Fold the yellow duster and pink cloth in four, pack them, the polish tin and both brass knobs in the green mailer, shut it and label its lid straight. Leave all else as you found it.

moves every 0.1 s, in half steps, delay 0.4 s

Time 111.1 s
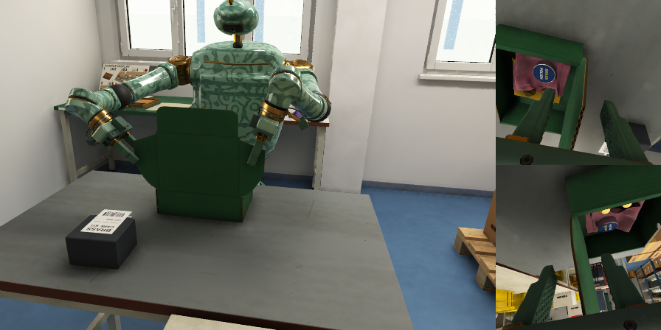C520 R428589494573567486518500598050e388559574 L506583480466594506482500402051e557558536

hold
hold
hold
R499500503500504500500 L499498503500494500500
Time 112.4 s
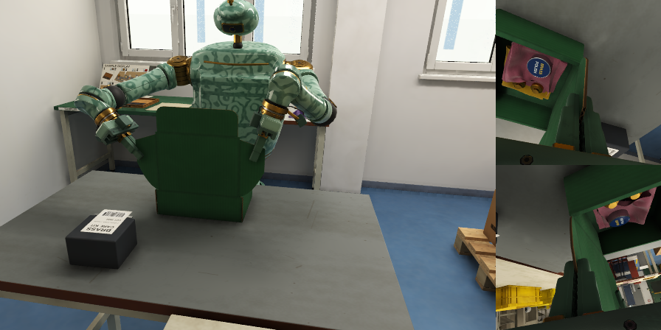C520 R429589497566567465547500588002e376563586 L507583482466594496511499401002e564563538

R512500512500536500500 L495498512502462499500e506506504
R512500512500536500500 L493500512502464499500
R514500511503536501500 L493500512502462499500
R516500510503536501500 L493500512504462498500
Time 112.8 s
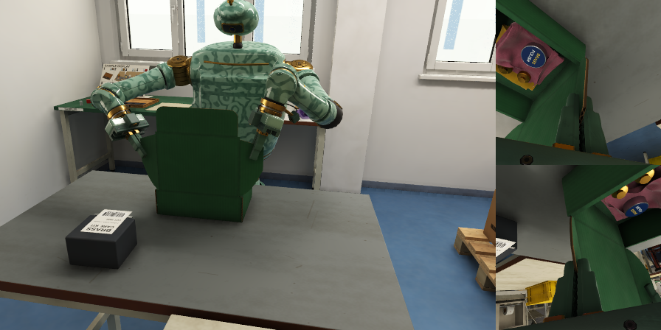C520 R431588500555567450567500574002e370562594 L506583485468594487536500407002e569564539

R515502508503536501500 L492500511502462499500
R517502507501536502500 L491500509502464499500
R516502506501536502500 L491500509502464499500
R517500503503536501500 L491500509502462499500
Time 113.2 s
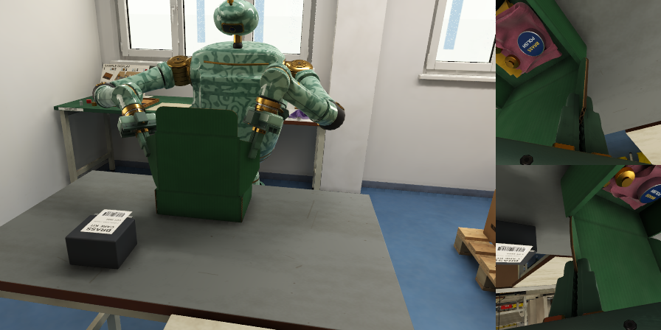C520 R433588502539567436585500552002e369561595 L505583487472594479561500421002e570564539

R516500501500536500500 L488500508502462499500
R516500501500536500500 L487500506502464499500
R516500501501536502500 L487500506502464499500
R517500498501534502500 L489500505502464499500e479486493
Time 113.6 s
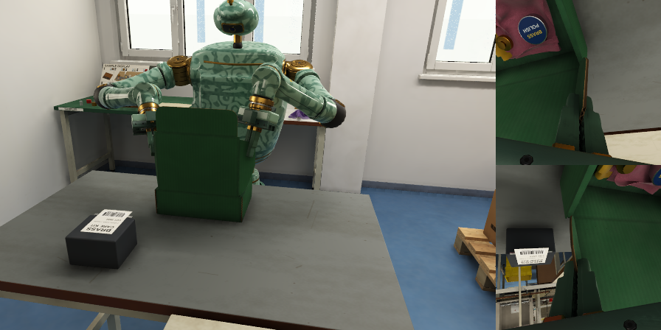C520 R437588504517567427598500522002e373563590 L503583489480594471583500444002e570562539

R517500498500532500500 L489500505502466499500e477488493
R515502499500528500500 L491500504502470499500
R510504502495518503500 L495502507496480502500
R506506508488508503500 L497506512490490503500
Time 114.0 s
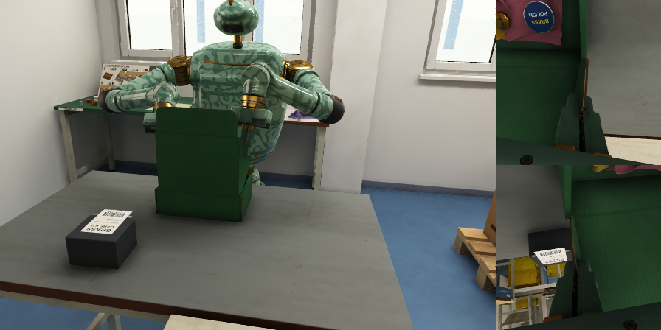C520 R440588504498567426600500497002e381565582 L500583490488594467594500466002e567559537

R505512515480504505500 L502510521482496504500
R506518522470500508500 L504516531474500506500
R506522526466500508500 L506520535468502507500
R506524526466500508500e494534525 L504522536468502507500
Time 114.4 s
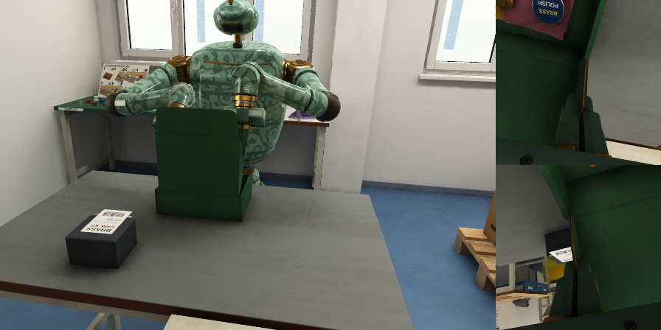C520 R442589505484563424598499479002e387568578 L499584492494592461599500485002e566558537

R504526522466500508500e495530522 L505526533468500507500
R503526521464500509500e500532522 L504528531466500508500
R503528521465500510500e505532520 L503530530466502508500
R503526516469500509500 L501528526470502506500
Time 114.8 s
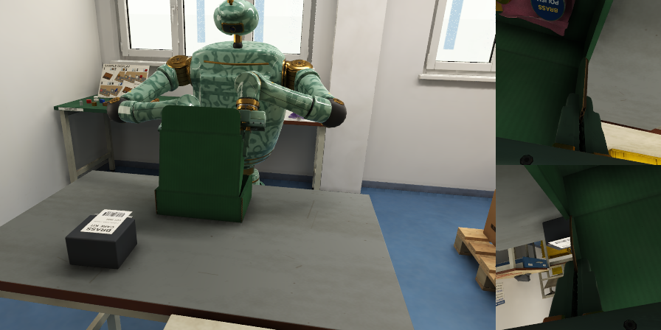C520 R443593510481541411598498478002e386575583 L500587498491579439599501486002e574566541

R503520512475500508500 L502522521476502505500
R502514508483500506500 L501516515485502505500
R502506504 L500508509
L498504505501502502524
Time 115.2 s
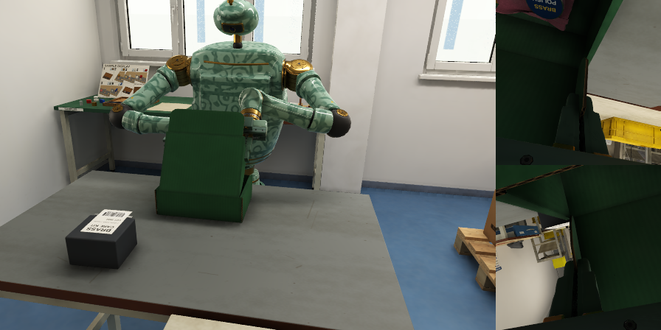C520 R444598514480518404598497479002e386582588 L501592503488561422599501485002e579576547

hold
hold
L500498500500502500500
hold
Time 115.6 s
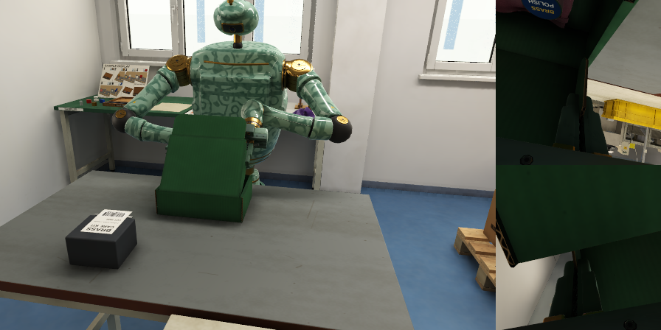C520 R444601515480507402598497479002e387584589 L502595505487552416599502486002e580579549

hold
L503506507504500500500
L505514520508500498500
L509524533515500495500
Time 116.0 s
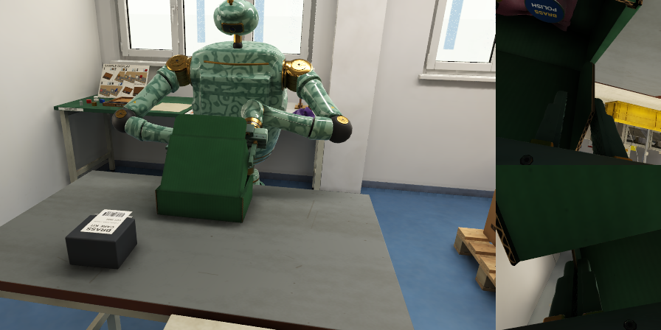C520 R445601515480508402598497480002e387584589 L501595506486553416599502484026e580579549

R500500500 L513530540521504492500
L523522533521510488500
L533510522520514481500
L539498512520520477500
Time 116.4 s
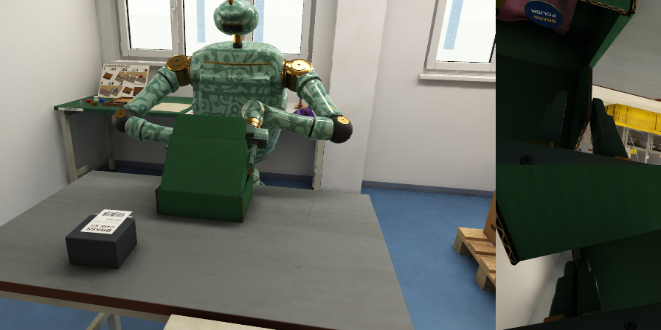C520 R444601515480508402598497480002e387584589 L502597509486557419599502484026e581580550

L540490505517522476500
L538484501515524477500
L535476499515524477500
L523462493514526478500
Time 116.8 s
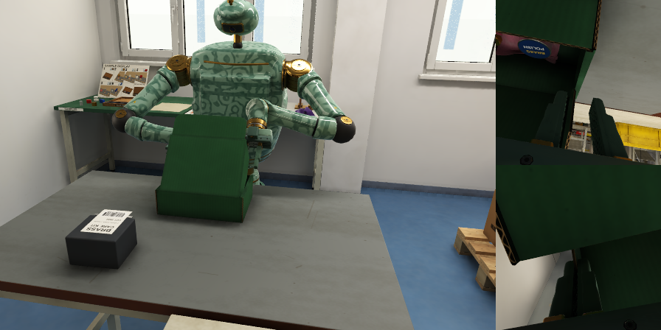C520 R444601515480508402598497480002e387584589 L508601515487570430597494476026e587577551

L514446489512528479500
L507436488512530479500
L505432487510530480500
L502432486510530480500
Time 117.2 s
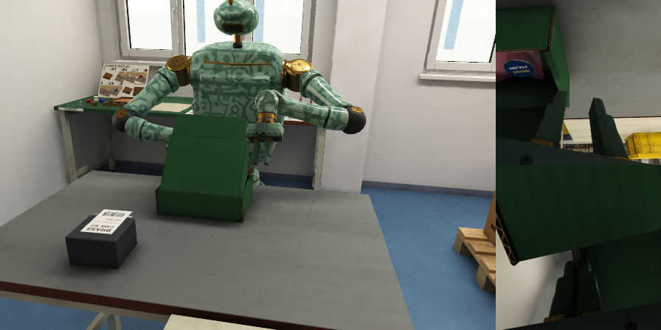C520 R444601515480507402598497479002e387584589 L516597515488580441589481457026e593567550

L502430486510530480500
L505430487510532480500
L503432488509532482500
L494436487509530482500
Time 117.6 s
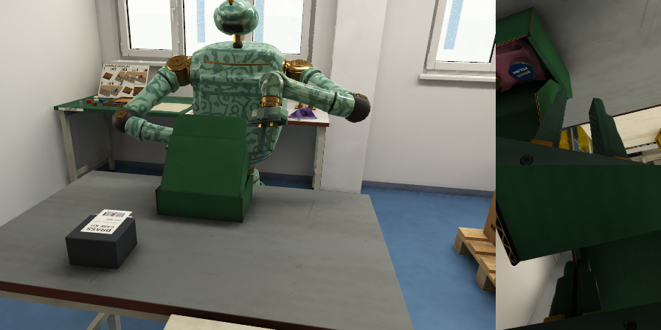C520 R444601515480507402598497480002e387584589 L517583512489586450573473437026e592555546

L483442488509530482506
L463452489507532483500
L446460490508534485524
L437466490508534485500
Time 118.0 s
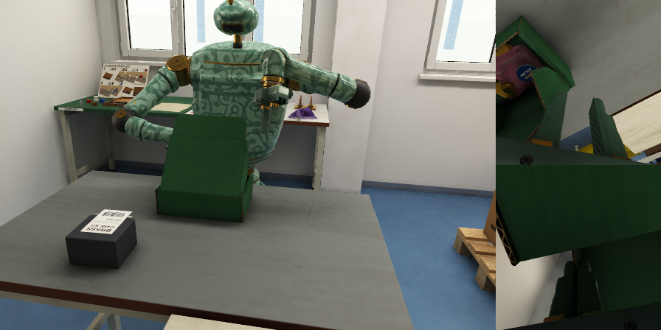C520 R445601515480507402598497480002e387584589 L517568509491591459551469420026e588544542

L432472493507532488523e421480479
L421484498507534488500e411492481
L411498501505534488506e409494486
L406510503506532490500e410492493
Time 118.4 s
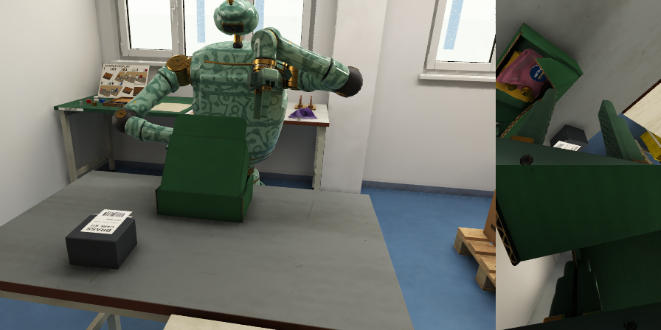C520 R445601515480507402598498480002e387584589 L508558507494594467526470408056e575535537

L410520506505530493500e416502496
L430528507504522494500e433518499
L457536508501514497500e460528500
L483536515500506500500
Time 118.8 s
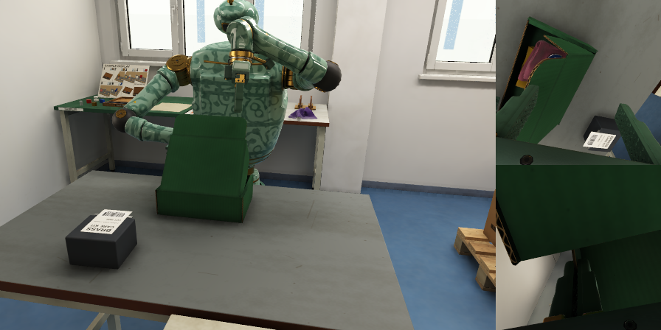C520 R445601515480507402598498480002e387584589 L488556507496597475496475403085e555533534

L498534523
L505536524
L504542522
L504546518500500500500
